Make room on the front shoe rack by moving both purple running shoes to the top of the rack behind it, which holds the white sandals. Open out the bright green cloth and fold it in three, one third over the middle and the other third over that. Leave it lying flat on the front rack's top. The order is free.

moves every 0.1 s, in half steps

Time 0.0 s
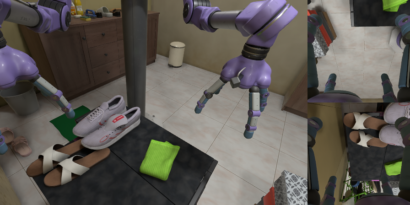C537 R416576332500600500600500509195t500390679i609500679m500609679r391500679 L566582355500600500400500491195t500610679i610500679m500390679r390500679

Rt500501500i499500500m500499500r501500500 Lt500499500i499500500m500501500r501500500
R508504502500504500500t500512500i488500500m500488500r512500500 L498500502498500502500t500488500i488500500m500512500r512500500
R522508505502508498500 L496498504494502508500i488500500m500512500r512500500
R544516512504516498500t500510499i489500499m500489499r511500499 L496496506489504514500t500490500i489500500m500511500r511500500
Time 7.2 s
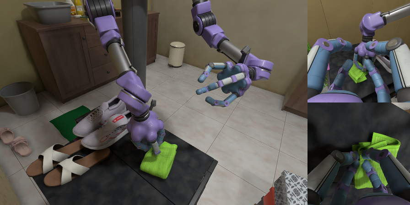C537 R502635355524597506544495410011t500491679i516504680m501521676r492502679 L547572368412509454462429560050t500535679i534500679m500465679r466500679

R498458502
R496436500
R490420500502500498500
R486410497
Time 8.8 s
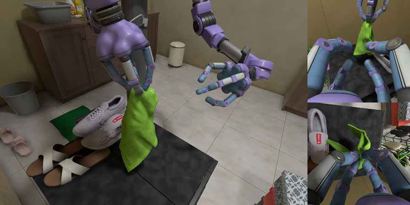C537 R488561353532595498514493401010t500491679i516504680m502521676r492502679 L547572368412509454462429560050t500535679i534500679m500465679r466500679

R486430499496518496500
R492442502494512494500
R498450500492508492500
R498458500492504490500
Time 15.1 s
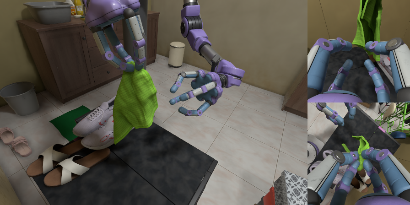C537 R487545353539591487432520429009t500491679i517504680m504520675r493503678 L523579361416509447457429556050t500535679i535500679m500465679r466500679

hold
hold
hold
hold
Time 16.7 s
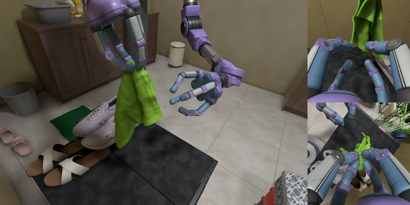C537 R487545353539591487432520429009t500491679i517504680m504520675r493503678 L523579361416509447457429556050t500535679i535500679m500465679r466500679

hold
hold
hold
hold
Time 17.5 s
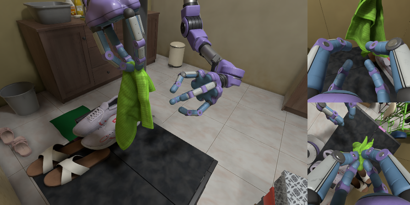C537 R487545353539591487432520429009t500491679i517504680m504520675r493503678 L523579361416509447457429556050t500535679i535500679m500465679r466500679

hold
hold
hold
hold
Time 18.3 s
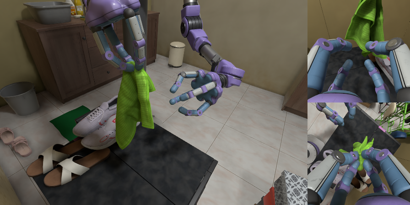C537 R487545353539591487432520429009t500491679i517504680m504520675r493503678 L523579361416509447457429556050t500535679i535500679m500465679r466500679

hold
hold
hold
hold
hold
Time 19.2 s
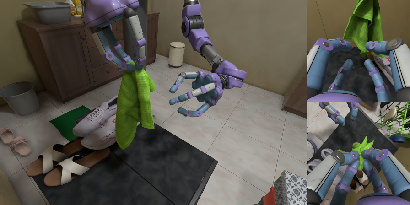C537 R487545352542590489440518423009t500491679i517504680m503520675r493503678 L522580360413509451460429559050t500535679i535500679m500465679r466500679

R494500494490466496500 L496504498500516500500
R494500492488464495500 L498502498500510500500
R496500492488464493500
R496502492490464494500
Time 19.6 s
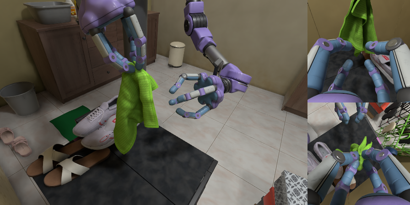C537 R486545351547588493463513408009t500491679i516504680m503520675r492502678 L522580360409508459465429562050t500535679i535500679m500465679r466500679

R496500492490464496500
R496500492490464496500
R494500494488464495500
R494500492488466495500
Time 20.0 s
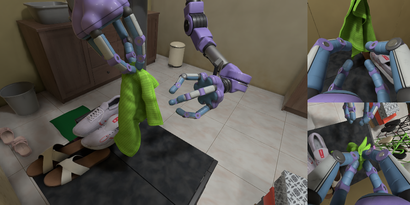C537 R485545350551586500489506401009t500491679i516505680m502520675r492502678 L522580360409508459465429562050t500535679i535500679m500465679r466500679

R496500492490466496500
R496500492490464496500
R494500492488464495500
R496500492488466495500
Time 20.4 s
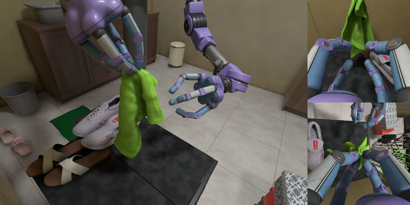C537 R484545348553584507516498401009t500491679i516505680m502520675r492502678 L522580360409509458465429562050t500535679i535500679m500465679r466500679

R498500494490470496500
R498500494490474498500
R496500496488480499500
R498500496490484500500
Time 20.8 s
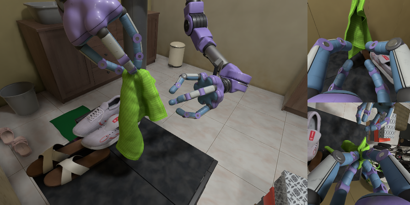C537 R484545347553584511535490407009t500491679i516506680m502520675r492502678 L522580360409509458465429562050t500535679i535500679m500465679r466500679

R498500498492488500500
R498500498494492500500
hold
hold
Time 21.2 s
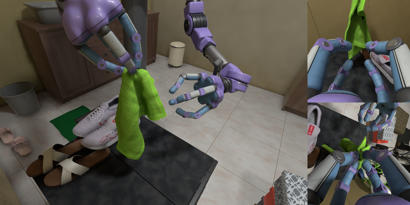C537 R484545347553584511541486410009t500491679i516506680m501520675r492502678 L522580360409508459465429562050t500535679i535500679m500465679r466500679

hold
hold
hold
hold
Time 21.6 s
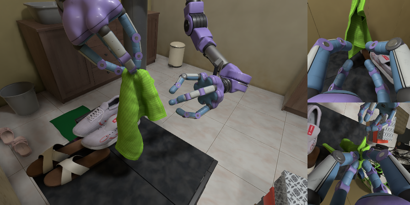C537 R484545347553584511541486410009t500491679i516506680m501520675r492502678 L522580360409508459465429562050t500535679i535500679m500465679r466500679

hold
hold
hold
hold
hold
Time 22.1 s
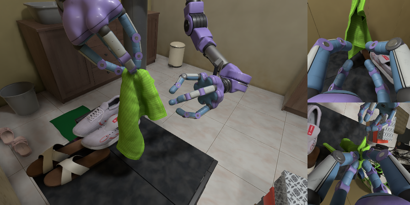C537 R484545347553584511541486410009t500491679i516506680m501520675r492502678 L522580360409508459465429562050t500535679i535500679m500465679r466500679

hold
hold
hold
hold
hold
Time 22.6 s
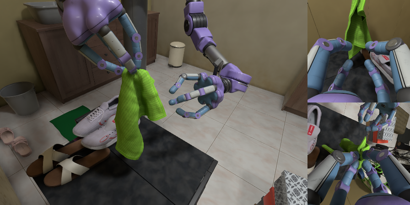C537 R484545347553584511541486410009t500491679i516506680m501520675r492502678 L522580360409508459465429562050t500535679i535500679m500465679r466500679

L499500488
L497498472500500498500
L496496454
L494496444500498498500
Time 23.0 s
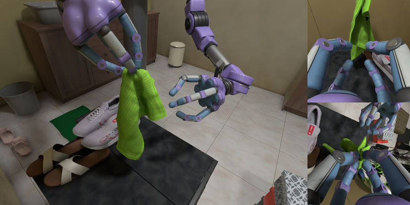C537 R484545347553584511541486410009t500491679i516506680m501520675r492502678 L521580355409509459465430562050t500535679i535500679m500465679r465500679

L488496445
L480498453
L469500467
L461502476
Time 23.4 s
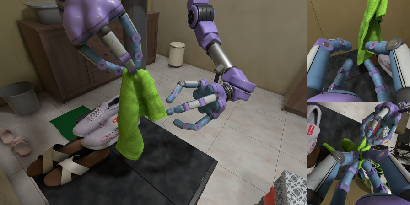C537 R484545346552584511541486410009t500491679i516506680m501520675r492502678 L517579345410509458464430562050t500535679i535500679m500465679r466500679

R500500500500500498500 L461504482
L463502482
R500500500 L473504487
L482500491
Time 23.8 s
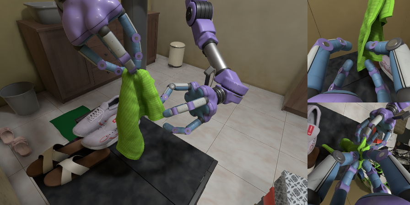C537 R484545347553584511541486410009t500491679i516506680m501520675r492502678 L509580341410509458464430562050t500535679i535500679m500465679r465500679

L492500496
hold
hold
Lt500494500i495500500m500505500r505500500
hold
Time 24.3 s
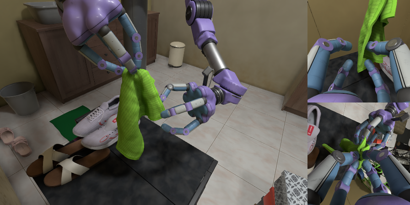C537 R484545347553584511541486410009t500491679i516506680m501520675r492502678 L508580341410509458464430561048t500533679i534500679m500466679r466500679

Lt500494500i495500500m500505500r505500500
Lt500494500i495500500m500505500r505500500
Lt500495500i495500500m500505500r505500500
Lt500494500i495500500m500505500r505500500
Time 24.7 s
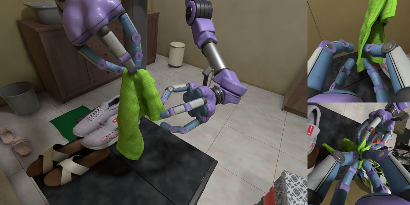C537 R484545347553584511541486410009t500491679i516506680m501520675r492502678 L508580341410509458464430561033t500525679i527500679m500472679r473500679

Lt500494500i494500500m500505500r506500500
Lt500494500i494500500m500505500r506500500
Lt500494500i494500500m500505500r506500500
Lt500494500i494500500m500506500r506500500
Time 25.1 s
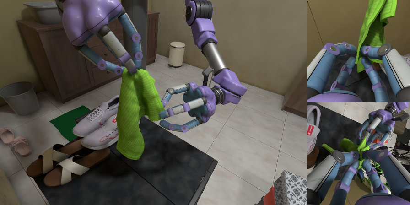C537 R484545347553584511541486410009t500491679i516506680m501520675r492502678 L508580341410509458464430561020t500518679i521500679m500478679r479500679

Lt500494500i494500500m500506500r506500500
Lt500494499i494500499m500506499r506500499
Lt500494499i493500499m500506499r507500499
Lt500494499i493501499m500506499r506500499
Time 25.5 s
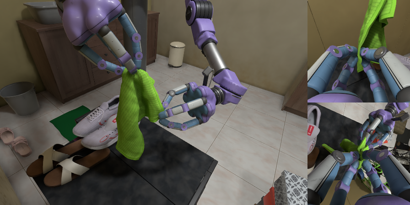C537 R484545347553584511541486410009t500491679i516506680m501520675r492502678 L508580341410509458464430561008t500512680i516499680m500484679r485500679

Lt500493499i498501499m500505500r506500500
Lt500492498m499506499r507500499
Lt500493499m499508499r508499499
Lt500498498i497503498m498508498r510499499
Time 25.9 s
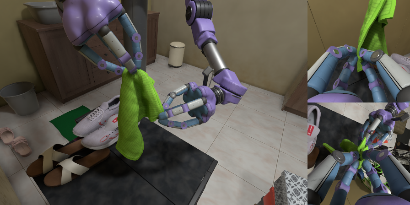C537 R484545347553584511541486410009t500491679i516506680m501520675r492502678 L508580341410509458464430561004t500509681i517497681m502486681r488501682

Lm498508499r511499498
Lt500485492i482503491m498518489r519499488
Lt500474486i470501481m498531478r533499475
Lt500467480i461501472m498540468r542499465
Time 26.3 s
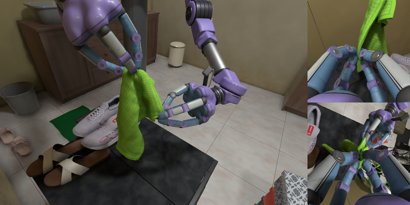C537 R484545347553584511541486410009t500491679i516506680m501520675r492502678 L508580341410509458464430561001t500508681i516497680m502488681r489500682

hold
Lr541501467
hold
hold
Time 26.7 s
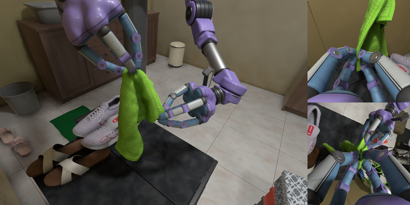C537 R484545347553584511541486410009t500491679i516506680m501520675r492502678 L508580341410509458464430561000t500506680i515495679m502487681r489499682

hold
hold
hold
hold
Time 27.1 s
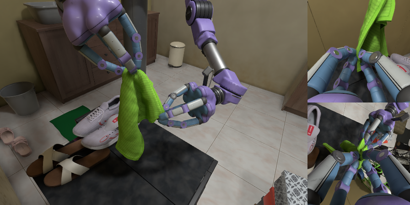C537 R484545347553584511541486410009t500491679i516506680m501520675r492502678 L508580341410509458464430561000t500506680i515495679m502487681r489498682

hold
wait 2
R506502500 L508492500502500494500
R516506501 L518480503502500490500
R526512501 L532464505503500482500
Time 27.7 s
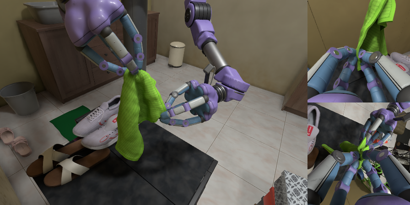C537 R485546347553584511541486410009t500491679i516506680m501520675r492502678 L510578341410513458461431561000t500506680i515495679m502487681r489498682

R532516499 L540452506505502476500
R538516500 L546444506505502474500
R540516500 L550444506505502474500
R540518502 L550444506505502472500
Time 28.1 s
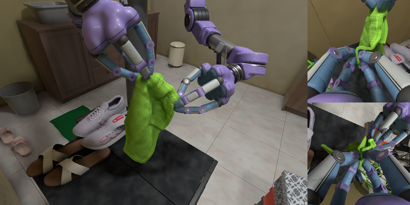C537 R493550347553584511541486410009t500491679i516506680m501520675r492502678 L520568343414532460449437558000t500506680i515495679m502487681r489498682

R540518502 L548442506505504472500
R540518500 L550442506505504472500
R540518500 L550444506505502472500
R540518502 L548444506505502472500
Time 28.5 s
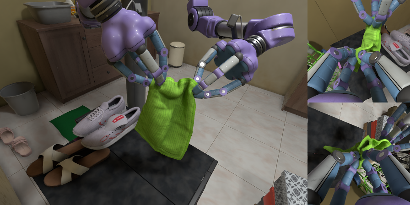C537 R502553347553584511541486410009t500491679i516506680m501520675r492502678 L531556344423551462437447557000t500506680i514494679m502487681r489498682

R540518502 L548442506505504470500
R540518500 L550442506505504470500
R540518500 L548442506505504472500
R540516500 L546446506507502472500
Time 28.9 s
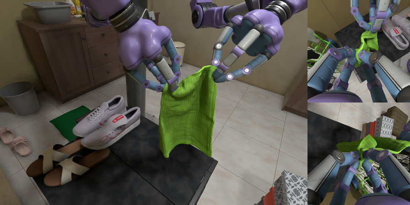C537 R511558347553584511541486410009t500491679i516506680m501520675r492502678 L542544346435568466428459556000t500506680i514494679m502487681r489498682

R536516500t500524483i462494473m499473483r534498473 L544448506505502472500
R528514501t500506493i480494486m499489492r515498487 L534458503505502478500
R518510501t500469504i524494501m498527504r471498503 L522474503505502486500
R508504500t500435501i558495500m499550505r435499504 L510488500
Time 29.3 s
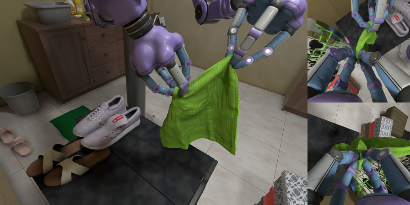C537 R517560347553584511541486410017t500485678i519503678m501522675r489500677 L550536347446579469423469556000t500506680i514494679m502487681r489498682

Rt500439502i558496501m499560504r433500502 L504494500
R502496500t500466498i542499499r455500498
R500496500t500484497i521500497m500520498r477500495
R492494502m500506499r490500498
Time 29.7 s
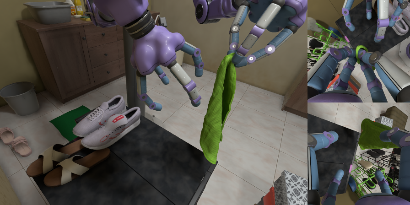C537 R517560347553584511541486410135t500425680i577500680m500579679r424500679 L550536347446579470423469556000t500506680i514494679m502487681r489498682

R480490503i504500499
R464486506i501500500
R449484512
R441494531
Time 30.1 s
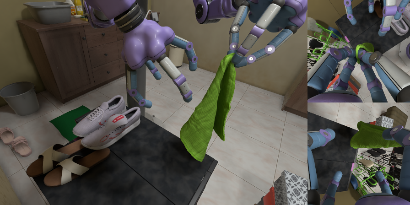C537 R510557348553584510540485410142t500419679i581500679m500581679r420500679 L550536347446579470423469556000t500506680i514494679m502487681r489498682

R438510553
R439522569
R439528575
R440530579
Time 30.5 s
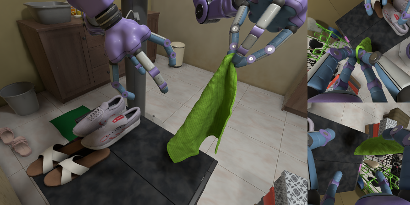C537 R497560362553584509540485410142t500419679i581500679m500581679r420500679 L550536347446579470423469556000t500506680i514494679m502487681r489498682

R440530581
R440534581
R438538579504500504500
R441548573504506508500
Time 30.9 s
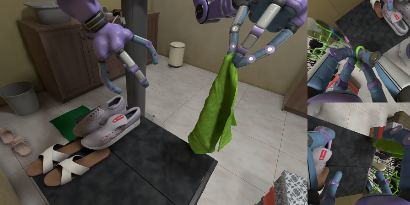C537 R484567379553584509540485409142t500419679i581500679m500581679r419500679 L550536347446579470423469556000t500506680i514494679m502487681r489498682

R447558564504512510500
R451568558503516514500
R452572554503516516500
R452572554501518516500
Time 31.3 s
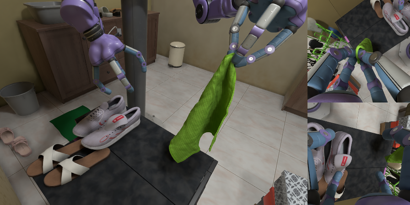C537 R472581392545589505531490405142t500419679i581500679m500581679r419500679 L550536347446579470423469556000t500506680i514494679m502487681r489498682

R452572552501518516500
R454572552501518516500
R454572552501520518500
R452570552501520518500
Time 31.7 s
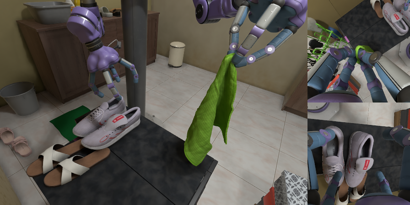C537 R462597403535594500518494402142t500419679i581500679m500581679r419500679 L550536347446579470423469556000t500506680i514494679m502487681r489498682

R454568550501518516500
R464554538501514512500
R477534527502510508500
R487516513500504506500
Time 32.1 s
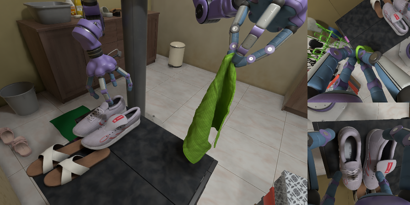C537 R453608411526596498507496400142t500419679i581500679m500581679r419500679 L550536347446579470423469556000t500506680i514494679m502487681r489498682

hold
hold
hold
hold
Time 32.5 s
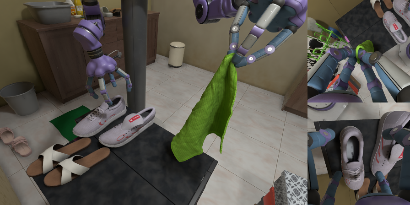C537 R453609412525597498507496400142t500419679i581500679m500581679r419500679 L550536347446579470423469556000t500506680i514494679m502487681r489498682

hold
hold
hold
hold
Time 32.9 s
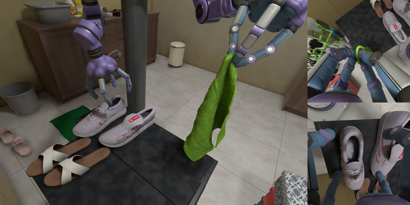C537 R453609412525597498507496400142t500419679i581500679m500581679r419500679 L550536347446579470423469556000t500506680i514494679m502487681r489498682

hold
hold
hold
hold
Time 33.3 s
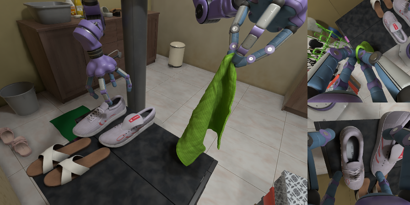C537 R453609412525597498507496400142t500419679i581500679m500581679r419500679 L550536347446579470423469556000t500506680i514494679m502487681r489498682

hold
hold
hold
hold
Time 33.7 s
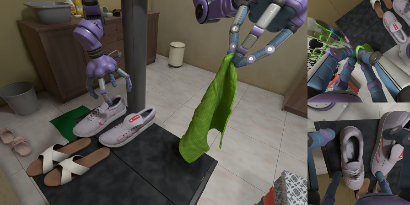C537 R453609412525597498507496400142t500419679i581500679m500581679r419500679 L550536347446579470423469556000t500506680i514494679m502487681r489498682

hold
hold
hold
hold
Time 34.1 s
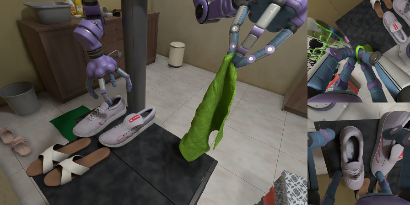C537 R453609412525597498507496400142t500419679i581500679m500581679r419500679 L550536347446579470423469556000t500506680i514494679m502487681r489498682

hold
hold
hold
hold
